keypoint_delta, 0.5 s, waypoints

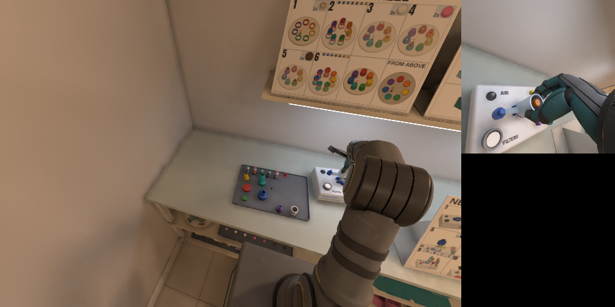R 480 571 417, 0 100 -1, 83 0 56, 26, tips 13 19 104, 20 58 106, 5 58 105. Base. Head 17 49. Camera 734, 0 75 66, 100 0 0

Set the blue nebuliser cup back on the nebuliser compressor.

R537523498510501511485501493t502519495i499489497m501493497 B500500500
